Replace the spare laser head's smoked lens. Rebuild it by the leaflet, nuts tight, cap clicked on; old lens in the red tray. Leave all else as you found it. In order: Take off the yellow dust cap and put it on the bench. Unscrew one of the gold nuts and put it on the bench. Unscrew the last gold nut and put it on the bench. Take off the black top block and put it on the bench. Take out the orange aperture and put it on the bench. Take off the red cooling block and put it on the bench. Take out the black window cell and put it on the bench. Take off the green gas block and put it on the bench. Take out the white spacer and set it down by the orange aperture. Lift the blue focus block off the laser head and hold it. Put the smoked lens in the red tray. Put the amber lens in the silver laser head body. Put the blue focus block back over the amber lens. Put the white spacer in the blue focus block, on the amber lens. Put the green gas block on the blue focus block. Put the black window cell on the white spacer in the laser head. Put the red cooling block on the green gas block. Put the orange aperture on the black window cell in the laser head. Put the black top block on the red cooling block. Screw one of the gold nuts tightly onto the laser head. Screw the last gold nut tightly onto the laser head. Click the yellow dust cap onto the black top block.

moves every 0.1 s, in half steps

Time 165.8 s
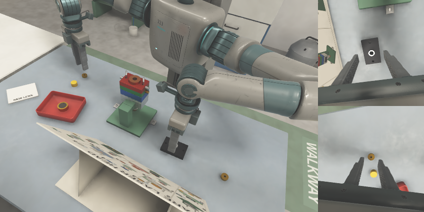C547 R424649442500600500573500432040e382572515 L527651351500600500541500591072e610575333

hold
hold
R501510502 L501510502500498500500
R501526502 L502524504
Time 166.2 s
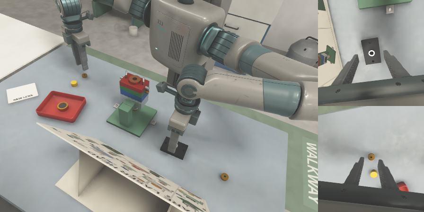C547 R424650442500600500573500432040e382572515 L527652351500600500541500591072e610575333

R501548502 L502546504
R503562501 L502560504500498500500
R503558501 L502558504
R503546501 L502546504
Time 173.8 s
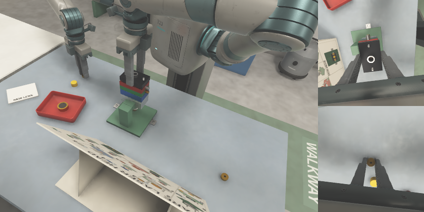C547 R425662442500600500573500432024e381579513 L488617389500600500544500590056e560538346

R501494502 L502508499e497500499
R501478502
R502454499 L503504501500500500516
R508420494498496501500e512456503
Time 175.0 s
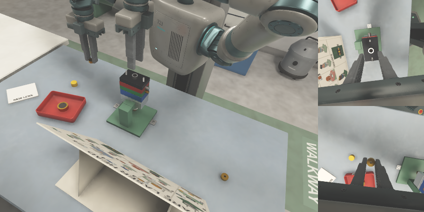C547 R443627426499600500593501462024e391556492 L489599388500600500539500592040e565531351

R588416428499452498500e552454400 L561490456500464500500
R588418425500452500500e555458401 L584538438500462500500
R590422424500452500500e559464401 L593558430500460500500
R592432423500452500500e565470399 L596564428500460500500
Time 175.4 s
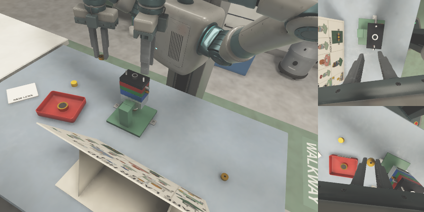C547 R457614413500600500599500489024e400548475 L500600380500600500519500598040e579534348

R594442422500452500500e569476399 L595566429500458500500
R593456421500452500500e573484397 L595566429500458500500
R593466421499454498500e574492399 L594566431499458498500
R581480433499462498500 L594564431499460498500
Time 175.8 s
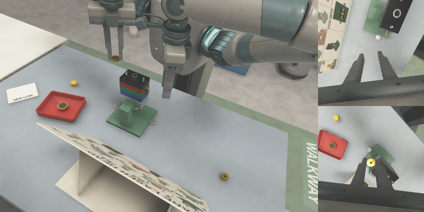C547 R473606400500600501599500517024e412545458 L516612367499600501495499600040e597544343

R562490449497472499500 L594562431497460499500
R536496472497484499500 L591562430497460499500
L592562432497460499500e600588497
L592564432499460498500e598592502
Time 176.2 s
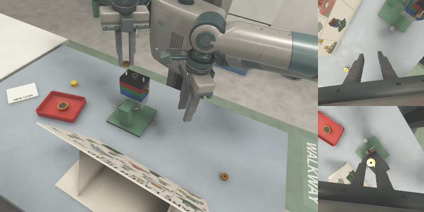C547 R481605393500600500596500529024e418545450 L531623355499600500472500596040e615559341

L592564432499460498500
L591564430499460498500e589616506
R501498502 L593564430499460498500
L593562430499458498500
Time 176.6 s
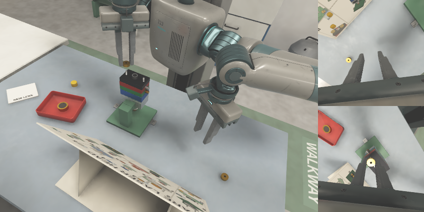C547 R481605393500600500596500529024e418545450 L546634343499600501451499587040e631577343

L593562430497458499500
L593562430497460499500
L587560432497462499500
L576550444499468498500
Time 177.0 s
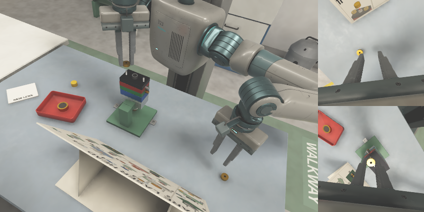C547 R481604393500600500596500529024e418545450 L562644331499600501432499573040e643595348

L557536457499476498500
L533520476499486498500
hold
hold
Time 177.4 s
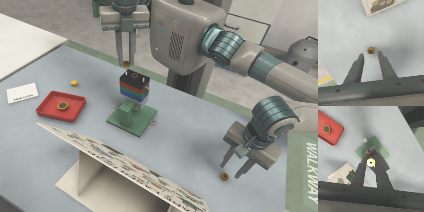C547 R481604393500600500596500529024e418545450 L569650326499600501424499565040e647602352

hold
hold
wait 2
L497496504
hold
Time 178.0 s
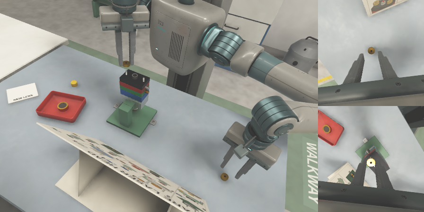C547 R481604393500600500596500529024e418545450 L569650326500600501424500565040e647601351

L498496505
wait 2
L499496503
hold
R499500503500498500500 L499498503
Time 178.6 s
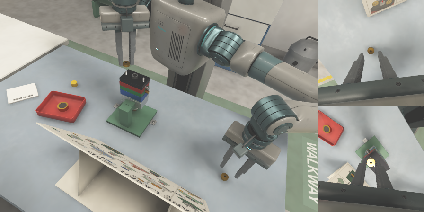C547 R481604393500600500596500529024e418545450 L569649326500600501424500565040e647601351

R499502503500488500500 L499508503
R499504503500476500500 L499522503
R499506503500464500500 L499542503
R499508503498458501500e494520487 L498560501
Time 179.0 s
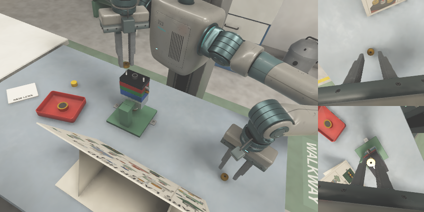C547 R481605392500600500591500542024e417547449 L568654326500600501424500565040e647602352

R500510504498454501500e494520487 L500558500
R500512504500456500500 L501546502
R500518504500466500500 L502526504
R500524504500480500500
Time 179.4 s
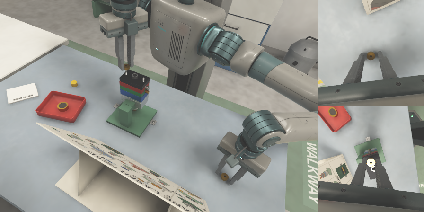C547 R481608393500600500579500562024e416551447 L569662326500600501424500565040e648604352

R500522504500490500500 L499502503
hold
hold
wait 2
R501506502
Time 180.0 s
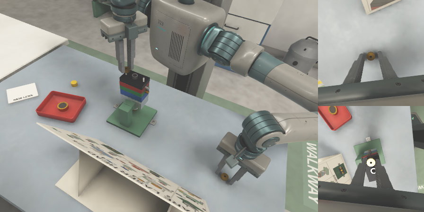C547 R481610393500600500577500564024e415553446 L568662326500600501424500565040e648604352

R499512503500508500500
R499514503500546500500e504488505
R499506503500592500500e512464516
R501502502498626501500
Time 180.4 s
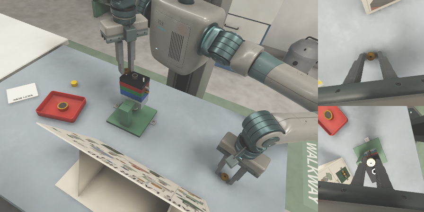C547 R481612393500600500588500547024e416551447 L568662326500600501424500565040e648604352

R499502503500642500500e525442526
R499502503500644500500
R499502503500646500500e533438528
R499502503500646500500
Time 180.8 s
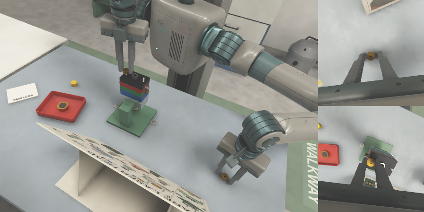C547 R481612393500600500595500468024e420541452 L569662326500600501424500565040e648604352

R499502503500646500500e544436528
R499502503500646500500
R499502503500646500500e554436525
R499502503501646502500
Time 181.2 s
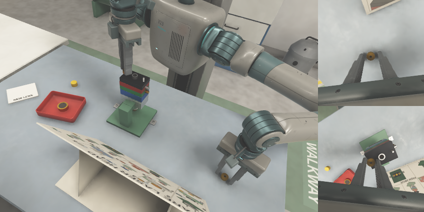C547 R481612393501600500539500408024e426531457 L568662326500600501424500565040e648604352

R499502503501646502500e565436525
R499502503501646502500
R499502503501646502500e578440525
R499502503499646503500
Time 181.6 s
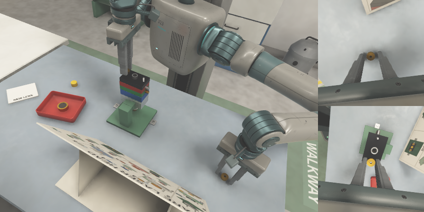C547 R481612393501600500458501409024e437520462 L568662326500600501424500565040e648604352

R499502503498646501500e590444522
R499500503499646503500
R499500503500646500500e601452517
R499500503501646502500
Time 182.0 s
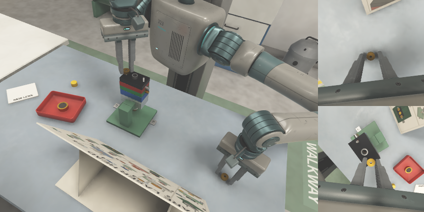C547 R481612393501600500404501471024e451512466 L568662326500600501424500565040e648604352

R499500503501644502500
R499500503499642503500
R499500503499640503500e592480503
R499500503499640503500e564488499
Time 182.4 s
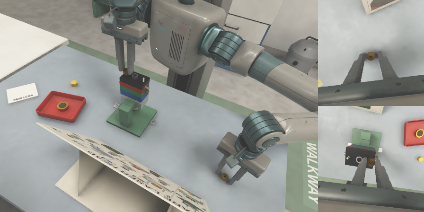C547 R481612393501600500414501551024e468506468 L568662326500600501424500565040e648604352

R499500503501638502500e536496496
R499500503501638502500e513500494
R499500503500638500500e508502494
R499500503500638500500e499502494
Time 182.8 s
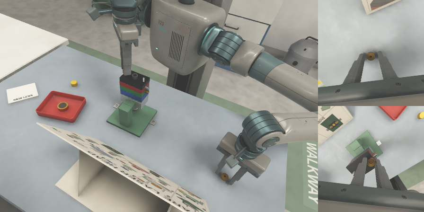C547 R481612393500600500476500597024e472505468 L568662326500600501424500565040e648604352

R499500503500638500500e504502494
R499498503500612500500e497504493
R499498503500568500510e488504494
R502498504500500500507e436516491
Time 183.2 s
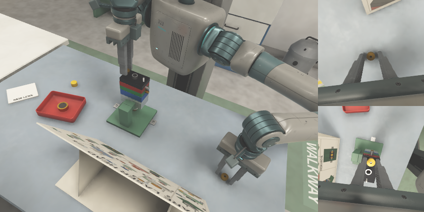C547 R480612393500600500541500591034e472506468 L569662326500600501424500565040e648604352

R502498504500434500500e391530485
R499498503500386500500
R496498502500362500500
R498496501500356500500
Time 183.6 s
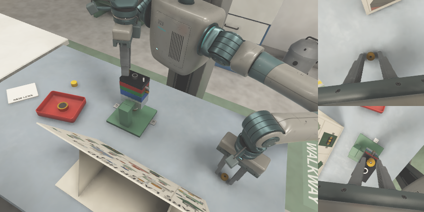C547 R480612393500600500493500600031e454511467 L568662326500600501424500565040e648604352

R502498504500356500500
R502498504500356500500
R500500504500356500500
R499498503500354500500e426562469
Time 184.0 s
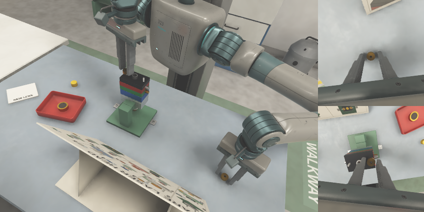C547 R481612393500600500421500562031e438520462 L569662326500600501424500565040e648604352

R499498503500354500500
R501498502500356500500
R501500502500356500500e444566467
R499500503500356500500
